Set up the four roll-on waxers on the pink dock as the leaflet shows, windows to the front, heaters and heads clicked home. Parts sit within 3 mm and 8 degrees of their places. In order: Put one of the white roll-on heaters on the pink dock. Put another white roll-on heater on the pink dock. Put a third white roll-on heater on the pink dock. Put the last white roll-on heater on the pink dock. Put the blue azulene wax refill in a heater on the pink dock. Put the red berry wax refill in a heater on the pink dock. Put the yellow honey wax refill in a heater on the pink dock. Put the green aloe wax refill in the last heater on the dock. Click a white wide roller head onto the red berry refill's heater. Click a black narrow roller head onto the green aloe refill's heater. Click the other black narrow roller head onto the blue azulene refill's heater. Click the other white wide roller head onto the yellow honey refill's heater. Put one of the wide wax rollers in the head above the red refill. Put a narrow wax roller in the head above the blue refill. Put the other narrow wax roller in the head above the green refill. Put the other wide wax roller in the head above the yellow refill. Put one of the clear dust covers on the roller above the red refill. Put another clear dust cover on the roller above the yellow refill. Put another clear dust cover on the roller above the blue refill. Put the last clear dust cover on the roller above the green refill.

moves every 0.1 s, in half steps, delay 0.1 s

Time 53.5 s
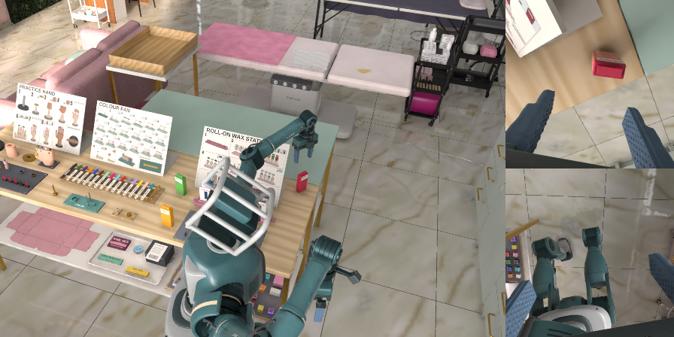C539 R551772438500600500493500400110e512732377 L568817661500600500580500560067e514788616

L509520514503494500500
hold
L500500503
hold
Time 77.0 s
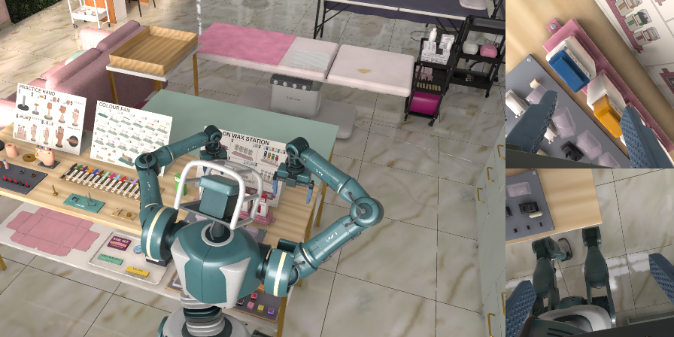C539 R542772545501600500594500467110e590733491 L461822636500600501585499553062e405776589

L450514522500422500500
L449512524500422500500e478498493
L449512524500422500500
L451512525500420500503
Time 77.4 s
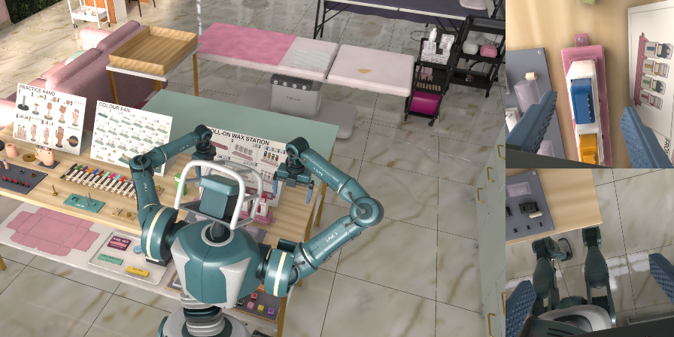C539 R542772545500600500594500467110e590733491 L451825641500600500542500591064e400776587

L449514524500420500500
L449514524500422500500
L450512522500422500500
L452512524502422501500
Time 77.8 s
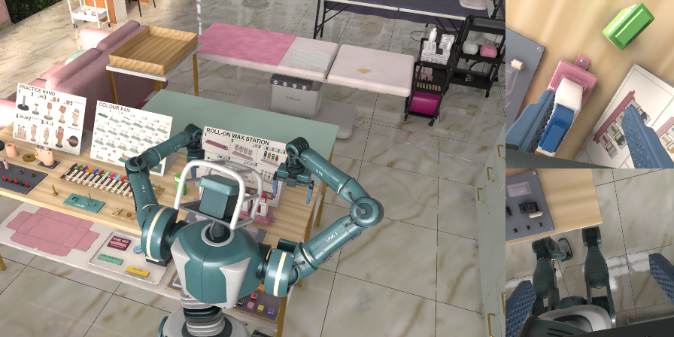C539 R542772545501600500594500467110e590733491 L441828645500600500492500600065e396778586

L452514524502422501500
L449514524500420500503
L449512524500422500500
L452512524500426500500
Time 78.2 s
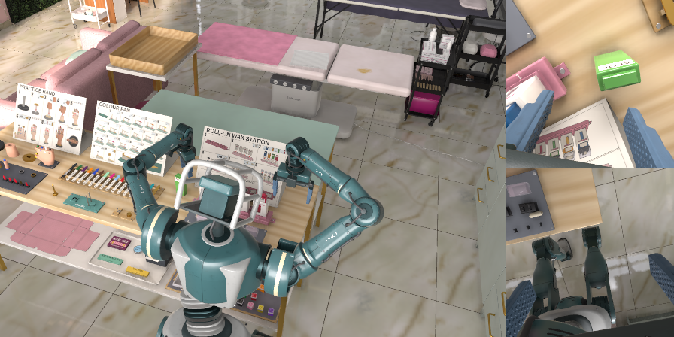C539 R542772545501600500594500467110e590733491 L429831651500600500434500575068e394779585

L464520518502442501500
L476526512502462501500
L488520506500480500500
L496508502
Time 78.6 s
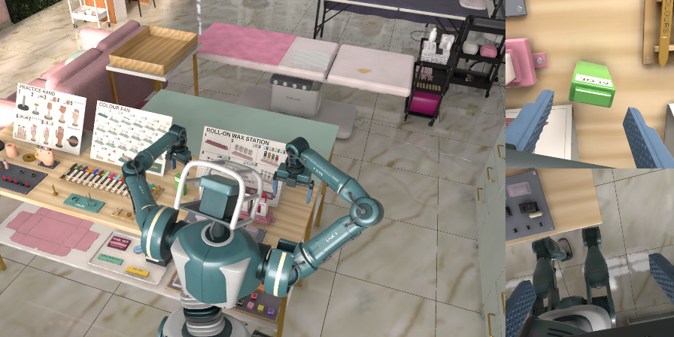C539 R542772545501600500594500467110e590733491 L425835653500600500418500557068e393781585

hold
L501500498
hold
L500502500
L500518500
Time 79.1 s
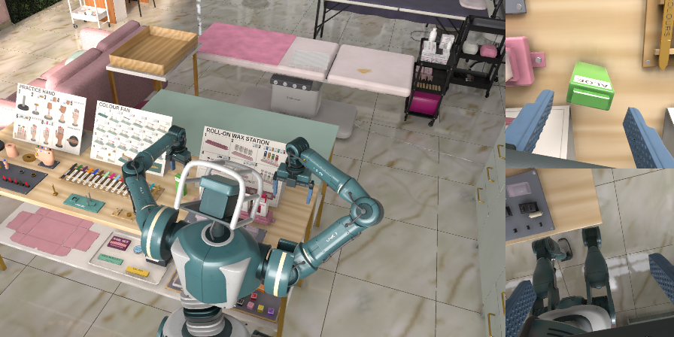C539 R542772545501600500594500467110e590733491 L425835653500600500417500556068e393781585

L498540499
L498552499
L500552500500500500475e503512500
L500534500
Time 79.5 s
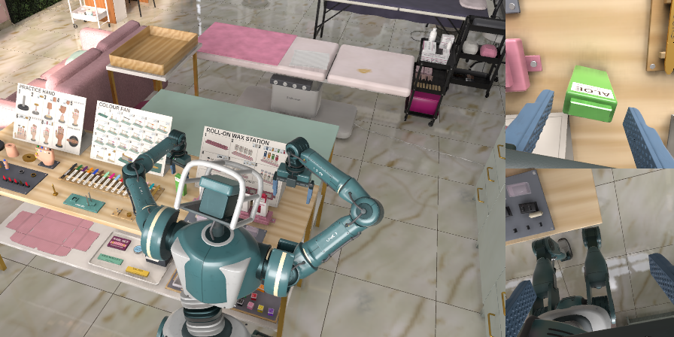C539 R542772545501600500594500467110e590733491 L425845653500600500417500556068e393785585

L500512500
hold
hold
hold
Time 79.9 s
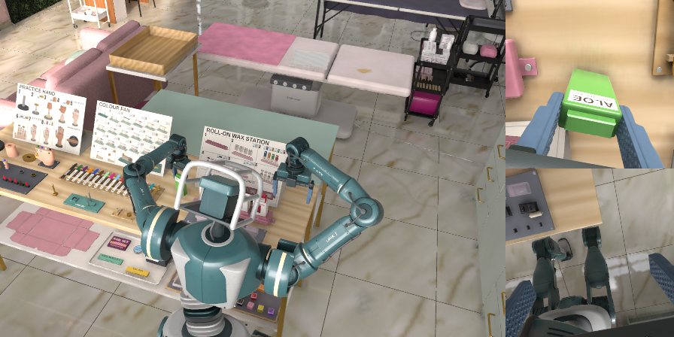C539 R542772545501600500594500467110e590733491 L425846653500600500417500556049e393785585

L500498500500500500492
L500476500
L500446500
L500408500
L502380501
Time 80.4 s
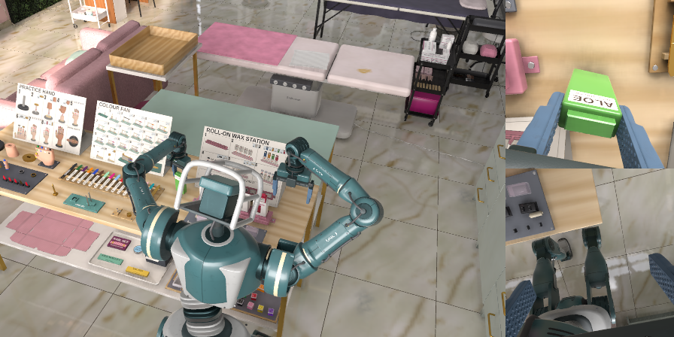C539 R542772545501600500594500467110e590733491 L424836653500600500417500556049e393781585

L510370497
L522372491499498502500
L550392478499494502500
L582418465500490500500
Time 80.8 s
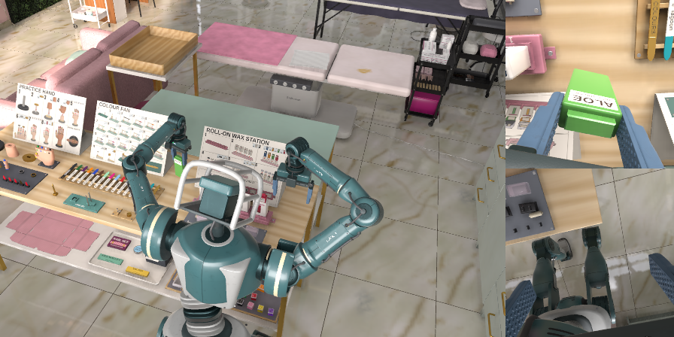C539 R542772545501600500594500467110e590733491 L428812651500600500417500555049e397770585

L608450454500490500500
L617472449500488500500
L621486447500486500500
L621488447500486500500
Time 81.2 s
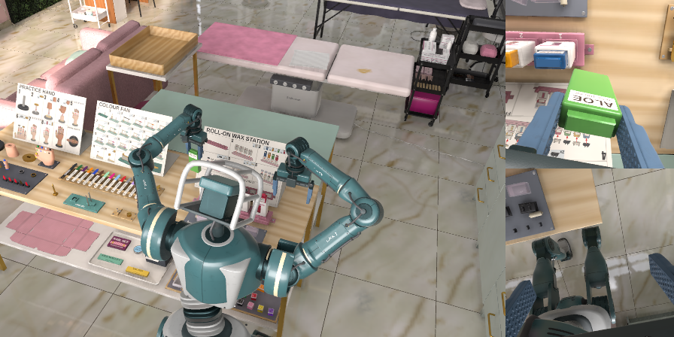C539 R542772545501600500594500467110e590733491 L454802641500600500412500547049e405766587

L621490447500488500500e563480510
L623490445500488500500
L621492447500486500500
L620496448498486499500
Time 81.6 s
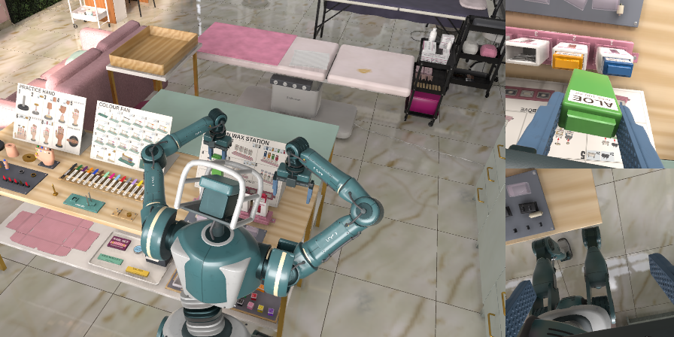C539 R542772545501600500594500467110e590733491 L479800630499600500408499538049e420763589

L605528455498488499500
L582566465501492498500
L546580480501496498500
L519570492
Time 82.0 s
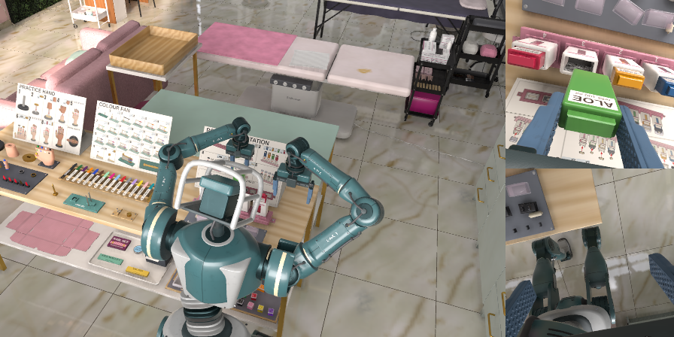C539 R542772545501600500594500467110e590733491 L497811622499600500405500532049e431767590

L503542500
hold
hold
hold
